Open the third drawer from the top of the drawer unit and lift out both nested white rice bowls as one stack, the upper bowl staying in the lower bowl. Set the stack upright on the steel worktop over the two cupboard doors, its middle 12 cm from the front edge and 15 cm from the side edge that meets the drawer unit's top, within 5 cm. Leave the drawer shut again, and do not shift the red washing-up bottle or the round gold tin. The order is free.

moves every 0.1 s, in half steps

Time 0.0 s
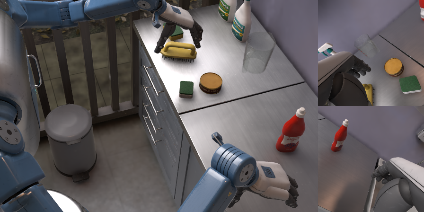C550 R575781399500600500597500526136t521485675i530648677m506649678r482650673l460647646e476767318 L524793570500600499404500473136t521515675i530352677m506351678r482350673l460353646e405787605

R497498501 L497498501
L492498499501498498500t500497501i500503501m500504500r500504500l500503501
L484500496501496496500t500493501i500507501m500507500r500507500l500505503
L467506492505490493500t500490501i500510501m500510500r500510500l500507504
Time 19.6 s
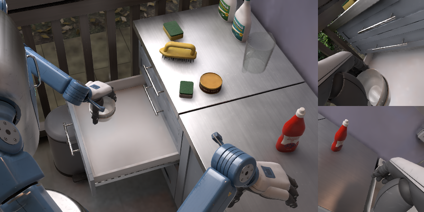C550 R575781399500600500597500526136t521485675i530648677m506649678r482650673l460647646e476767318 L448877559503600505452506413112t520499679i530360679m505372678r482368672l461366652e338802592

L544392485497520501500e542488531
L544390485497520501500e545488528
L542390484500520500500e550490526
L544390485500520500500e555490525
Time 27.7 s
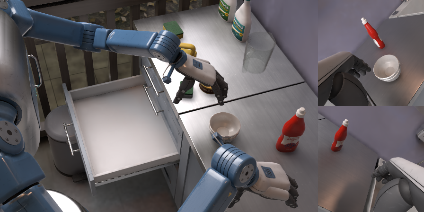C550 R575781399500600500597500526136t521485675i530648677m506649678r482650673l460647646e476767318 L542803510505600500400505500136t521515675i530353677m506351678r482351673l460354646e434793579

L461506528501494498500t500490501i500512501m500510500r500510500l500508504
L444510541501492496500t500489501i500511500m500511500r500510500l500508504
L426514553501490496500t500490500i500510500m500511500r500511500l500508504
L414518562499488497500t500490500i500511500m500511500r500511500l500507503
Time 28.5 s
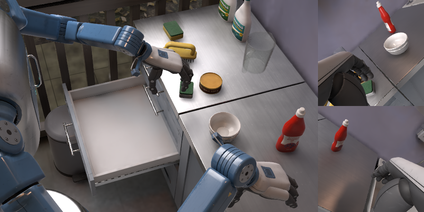C550 R575781399500600500597500526136t521485675i530648677m506649678r482650673l460647646e476767318 L514810531511599502402511485087t522490677i530383678m506379678r482378673l461378655e402797597

L406526567501486498500t500491500i500511500m500511500r500511500l500509500
L407532565501486498500t500491500i500511500m500511500r500511500l500510500
L407542563504486495500t500491500i500511500m500511500r500511500l500511500
L410552556505486493500t500490500i500511500m500511500r500511500l500511500
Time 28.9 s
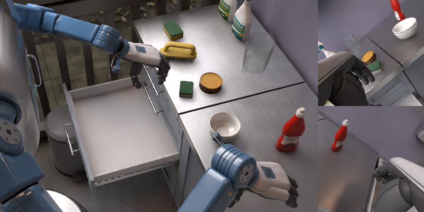C550 R575781399500600500597500526136t521485675i530648677m506649678r482650673l460647646e476767318 L496816544514599504404515475062t522479677i530397678m506393678r482392673l461390655e377793607

L414564551505484493500t500490500i500511500m500511500r500511500l500511500
L421574545504484491500t500489500i500511500m500511500r500511500l500510500
L426584538506484489500t500489500i500511500m500511500r500511500l500511500e397478506
L428590531507484488500t500489500i500506500m500511500r500511500l500511500
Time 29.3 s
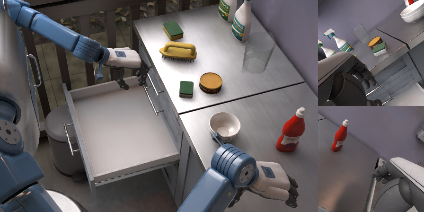C550 R575781399500600500597500526136t521485675i530648677m506649678r482650673l460647646e476767318 L482828553520598507408521467039t522468677i530409678m506405678r482404673l461402655e352786611

L435596524507486488500t500489500i500504500m500506500r500505500l500505500
L439602520507486488500i500502500m500505500r500505500l500504500
L444602517508486486500t500492498i500505499m500502499e433524457
L443604515509486486500t499498500i500501500m500502500r500501500e439528453
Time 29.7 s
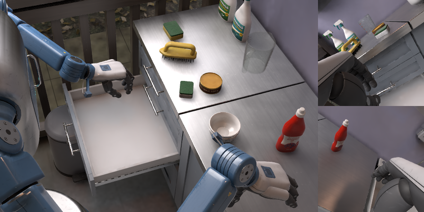C550 R575781400500600500597500526136t521485675i530648677m506649678r482650673l460647646e476767318 L468851559529595515415532458018t522455677i530416678m506414678r482414673l461411655e335787605

L440602511509486486500t499499500r500501500e441530448
L435598507508486486500t500491497i500504498m500503499e440530443
L426592502508488486500t500498500i500499500m499500500e440526443
L419584495507490488500e443520446
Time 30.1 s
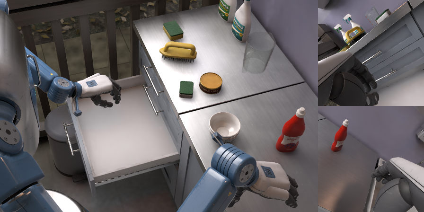C550 R575781400500600500597500526136t521485675i530648677m506649678r482650673l460647646e476767318 L456871561536590523423543453009t522448675i530419677m506416677r482415673l461412655e322792595

L411574487506492489500e446512451
L405564481506494489500e449506455
L399552472505496491500e451500460
L397542467505496493500e453494465
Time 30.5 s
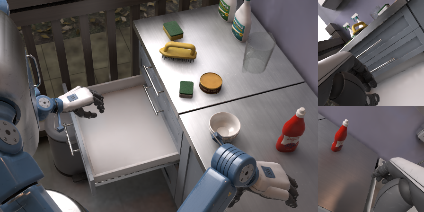C550 R575781399500600500597500526136t521485675i530648677m506649678r482650673l460647646e476767319 L437884557542586528429551451015t521452677i530416678m505415678r482415673l461412655e310793586

L396536465505498493500e456492468
L394534464505500493500e458490469
L394534464506500496500e461492468
L395532462504498495500e463494467
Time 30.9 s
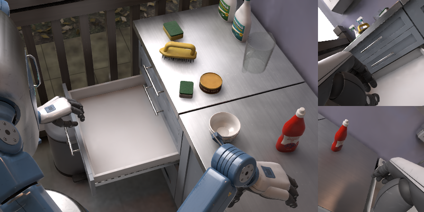C550 R575781399500600500597500526136t521485675i530648677m506649678r482650673l460647646e477767319 L418890551546583531431555453015t521452677i530416678m505415678r482415673l461412655e301790580

L396534463504498495500
L398540465504500495500
L409556470504500495500
L422576475503500497500
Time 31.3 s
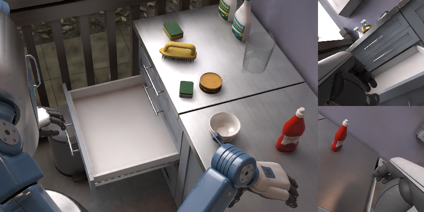C550 R575781399500600500597500526136t521485675i530648677m506649678r482650673l460647646e477767319 L397898543549580533434560454015t521452677i530416678m505415678r482415673l461412655e295791572

L451594483503498499500
L477606493502498501500
L497612501
L507610505
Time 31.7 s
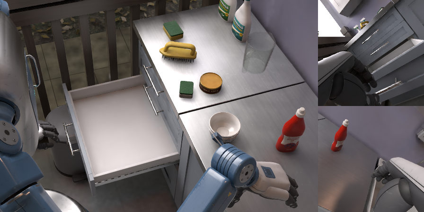C550 R575781399500600500597500526136t521485675i530648677m506649678r482650673l460647646e477767319 L389920540552578535436563456015t521452677i530416678m505415678r482415673l461412655e299802560

L511596506
L507578505
L503554503
L502532501
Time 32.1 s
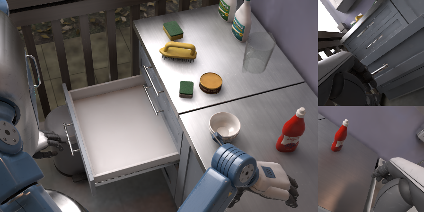C550 R575781399500600500597500526136t521485675i530648677m506649678r482650673l460647646e477767319 L390937541551578535436562455015t521452677i530416678m505415678r482415673l461412655e308812551

L502514501499500502500
hold
hold
hold
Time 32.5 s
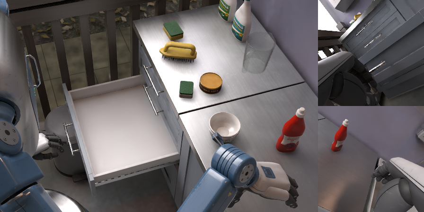C550 R575781399500600500597500526136t521485675i530648677m506649678r482650673l460647646e477767319 L391939541551579535435562455015t521452677i530416678m505415678r482415673l461412655e309813551

L503500503
L511500506
L522500509
L530500511
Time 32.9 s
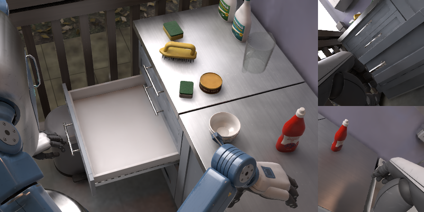C550 R575781399500600500597500526136t521485675i530648677m506649678r482650673l460647646e477767319 L393939542551579535435562455015t521452677i530416678m505415678r482415673l461412655e310813551

L537500514
L541498516
L552498520
L569498526
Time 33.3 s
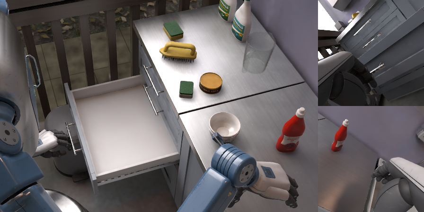C550 R575781399500600500597500526136t521485675i530648677m506649678r482650673l460647646e477767319 L401939545551579535435562455014t521452677i530416678m505418677r482415673l461412655e313815553

L586498533m501496501
L597498537
L605498538m501495502
L608498537
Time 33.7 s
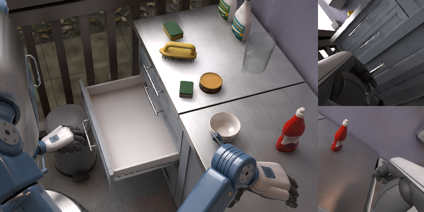C550 R575781399500600500597500526136t521485675i530648677m506649678r482650673l460647646e477767319 L420939552551579535435562455014t521452677i530416678m506417677r482415673l461412655e321818556

L609498539
L608498541m500497501
L608498541
L607496539m499497501
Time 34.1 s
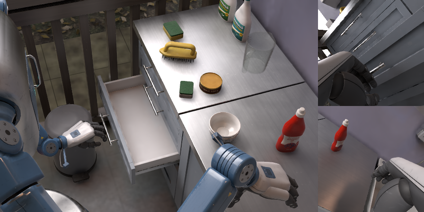C550 R575781399500600500597500526136t521485675i530648677m506649678r482650673l460647646e477767319 L440939559551579535435562455015t521452677i530416678m506415678r482415673l461412655e332822558

L607496539
L607498541
L605498540
L601498538m500497500
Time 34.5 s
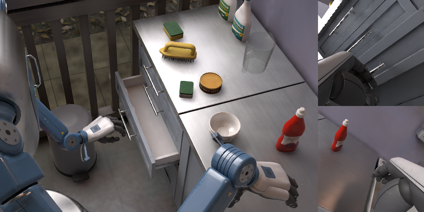C550 R575781399500600500597500526136t521485675i530648677m506649678r482650673l460647646e476767319 L465939568551579535435562455015t521452677i530416678m506415678r482415673l461412655e346825559

L590496532
L577496527m500498500
L561498521m500499500
L547498518m500502500
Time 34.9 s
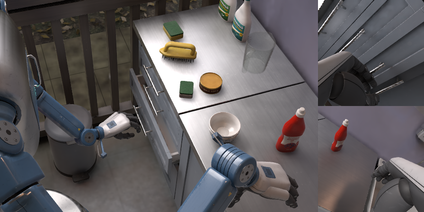C550 R575781399500600500597500526136t521485675i530648677m506649678r482650673l460647646e476767318 L482939574551579535435562455016t521452677i530416678m506413678r482415673l461412655e358827559

L533498515
L525496512m500502500
L521498508
L521498506
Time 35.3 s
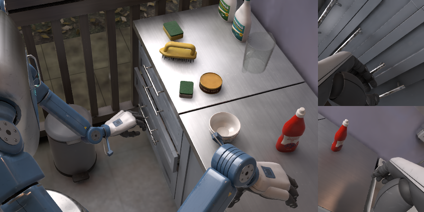C550 R575781399500600500597500526136t521485675i530648677m506649678r482650673l460647646e476767318 L488939576551579535435562455015t521452677i530416678m506416678r482415673l461412655e363827559

L519498507
L515498506
hold
hold
